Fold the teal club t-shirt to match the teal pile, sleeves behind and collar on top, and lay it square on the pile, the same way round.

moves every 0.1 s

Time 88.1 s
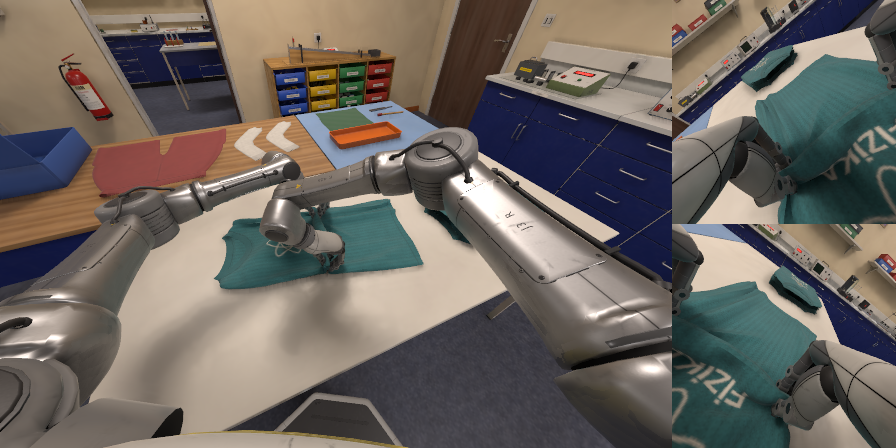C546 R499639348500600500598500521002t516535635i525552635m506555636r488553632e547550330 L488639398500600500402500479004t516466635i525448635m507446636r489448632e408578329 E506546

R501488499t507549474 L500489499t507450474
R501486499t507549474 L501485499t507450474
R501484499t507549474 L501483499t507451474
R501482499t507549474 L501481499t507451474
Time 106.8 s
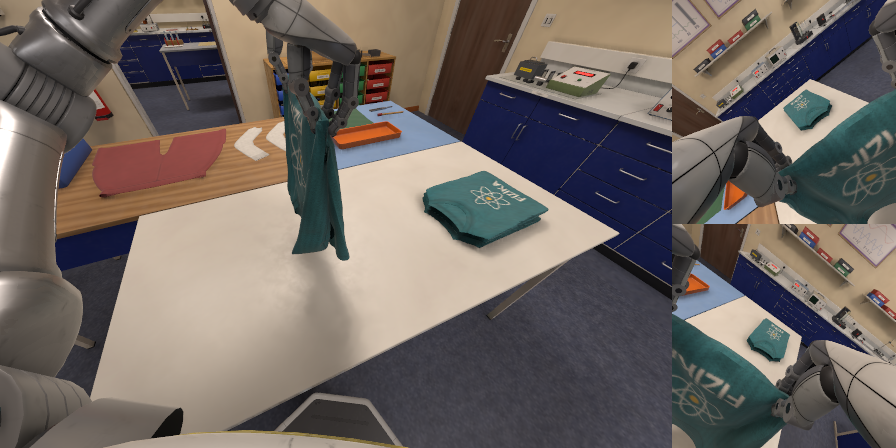C546 R500535342501600500594500534002t516535635i525552635m506555636r488553632e551470294 L482535392500600500406500465004t516466635i525448635m507446637r489448632e404525329 E506546

Rt507549474 Lt507451474 B504493500
Rt507549474 Lt507451474 B509485499
Rt507549474 Lt507451474 B513476498
Rt507549474 Lt507451474 B518468498
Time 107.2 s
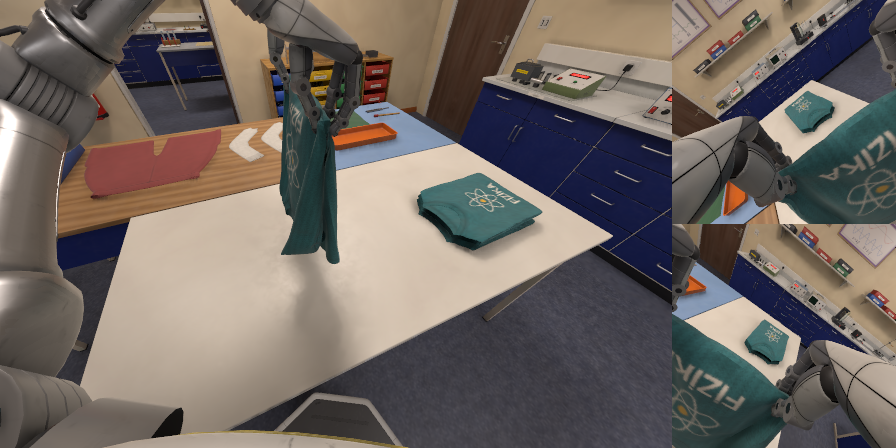C546 R500535342501600500594499534002t516535635i525552635m506555636r488553632e551470294 L482535392500600500406500465004t516466635i525448635m507446637r489448632e404525329 E506546

Rt507549474 Lt507451474 B522461498
Rt507549474 Lt507451474 B525455498
Rt507549474 Lt507451474 B528449497
Rt507549474 Lt507451474 B531445497
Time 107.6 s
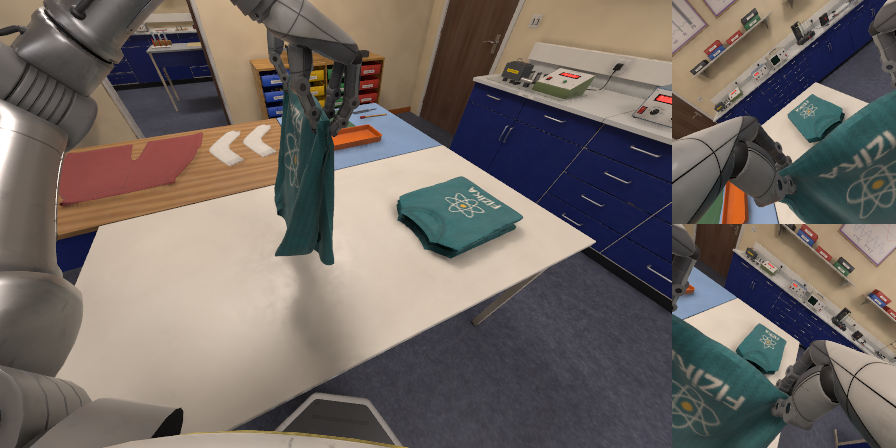C546 R500535342501600500594499534002t516535635i525552635m506555636r488553632e548470293 L482535392500600500406500465004t516466635i525448635m507446637r489448632e402525328 E506546

Rt507549474 Lt507451474 B533441497
Rt507549474 Lt507451474 B533439496
Rt507549474 Lt507451474 B534438496
Rt507549474 Lt507451474 B534439496
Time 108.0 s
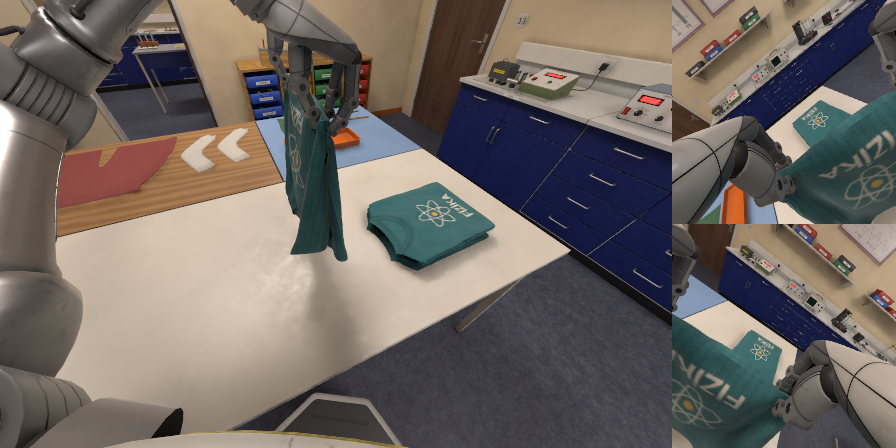C546 R500535342500600500594500534002t516535635i525552635m506555636r488553632e547470292 L482535392500600500406500465004t516466635i525448635m507446637r489448632e400525327 E506546

Rt507549474 Lt507451474 B534440496
Rt507549474 Lt507451474 B532442496
Rt507549474 Lt507451474 B530445497
Rt507549474 Lt507451474 B528450497
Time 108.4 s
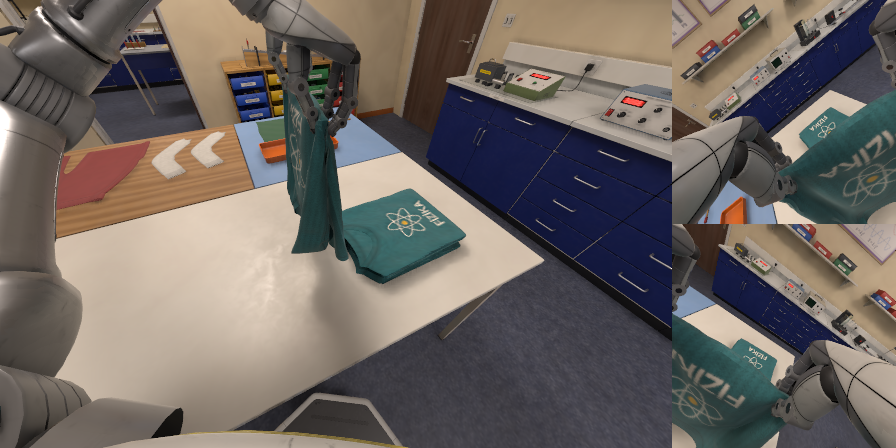C546 R499535342500600499594500534002t516535635i525552635m506555636r488553632e550470293 L481535391500600500406500465004t516466635i525448635m507446637r489448632e403525328 E506546

Rt507549474 Lt507451474 B525456498
Rt507549474 Lt507451474 B521463498
Rt507549474 Lt507451474 B516470498
Rt507549474 Lt507451474 B512478498
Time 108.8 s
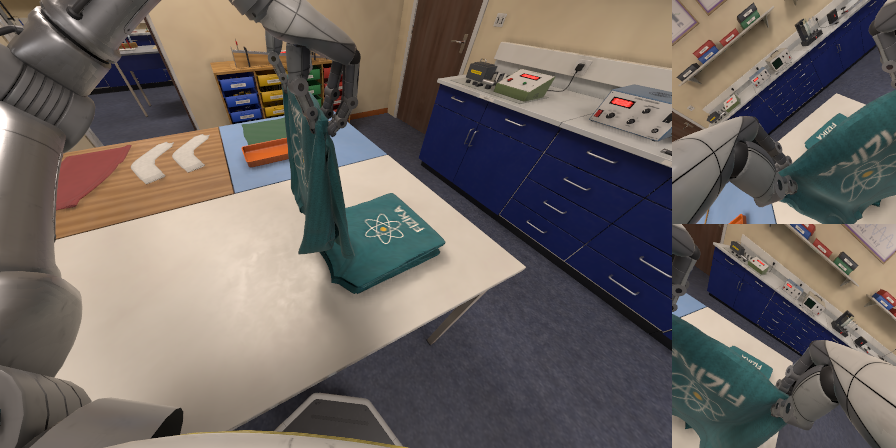C546 R499535341500600499594500534002t516535635i525552635m506555636r488553632e550470293 L481535391500600500406500465004t516466635i525448635m507446637r489448632e403524328 E506546

Rt507549474 Lt507451474 B508486499
Rt507549474 Lt507451474
Rt507549474 Lt507451474
Rt507549474 Lt507451474
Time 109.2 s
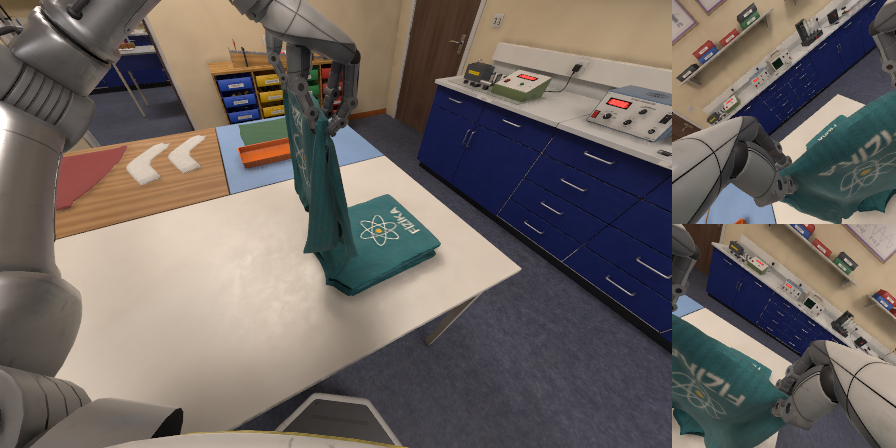C546 R499535341500600500594500534002t516535635i525552635m506555636r488553632e550470294 L481535391500600500406500465004t516466635i525448635m507446637r489448632e404524329 E506546

Rt507549474 Lt507451474
Rt507549474 Lt507451474
Rt507549474 Lt507451474
Rt507549474 Lt507451474
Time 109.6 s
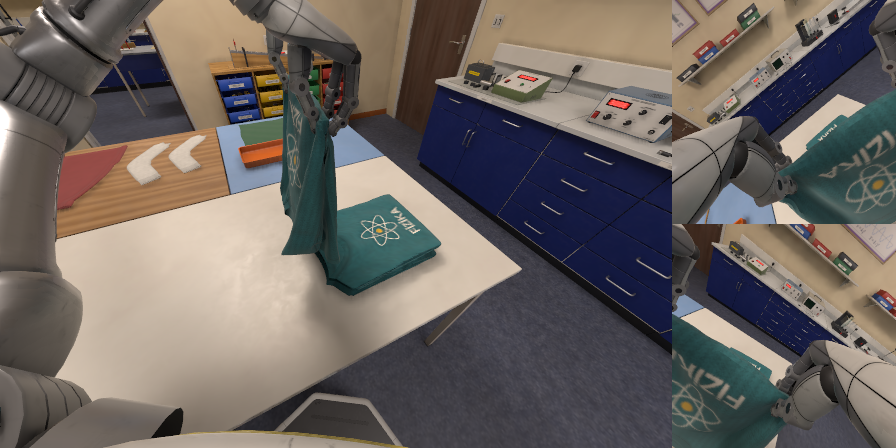C546 R500535342500600500594500534002t516535635i525552635m506555636r488553632e551470294 L482535392500600500406500465004t516466635i525448635m507446637r489448632e404525329 E506546

Rt507549474 Lt507451474
Rt507549474 Lt507451474
Rt507549474 Lt507451474
Rt507549474 Lt507451474
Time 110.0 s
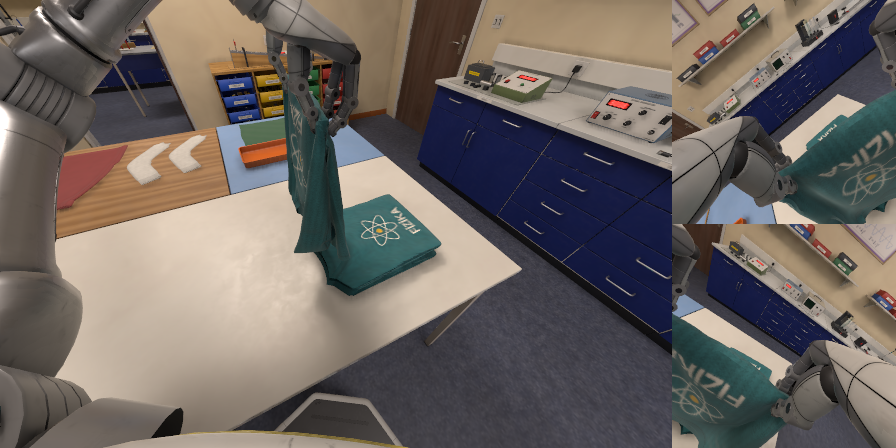C546 R500535342501600500594500534002t516535635i525552635m506555636r488553632e551470294 L482535392500600500406500465004t516466635i525448635m507446637r489448632e404525329 E506546

Rt507549474 Lt507451474
Rt507549474 Lt507451474
Rt507549474 Lt507451474
Rt507549474 Lt507451474
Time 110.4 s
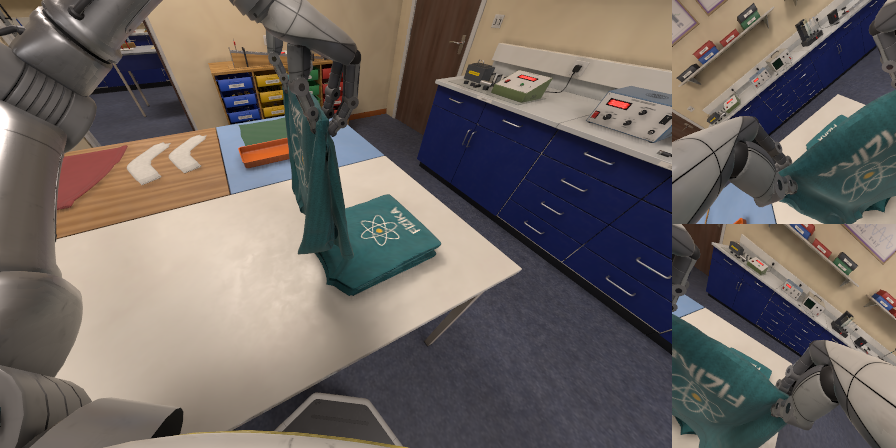C546 R500535342500600500594500534002t516535635i525552635m506555636r488553632e551470294 L482535392500600500406500465004t516466635i525448635m507446637r489448632e404525329 E506546

Rt507549474 Lt507451474
Rt507549474 Lt507451474
Rt507549474 Lt507451474
Rt507549474 Lt507451474
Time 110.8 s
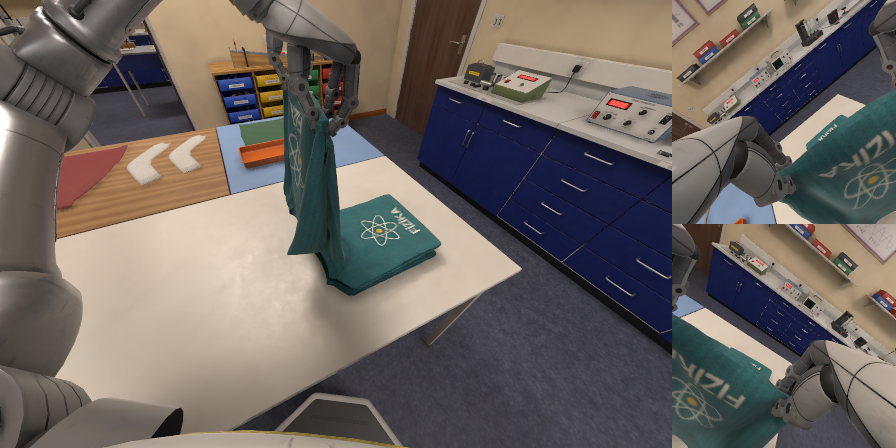C546 R500535342501600500594500534002t516535635i525552635m506555636r488553632e551470294 L482535392500600500406500465004t516466635i525448635m507446637r489448632e404525329 E506546

Rt507549474 Lt507451474
Rt507549474 Lt507451474
Rt507549474 Lt507451474
Rt507549474 Lt507451474
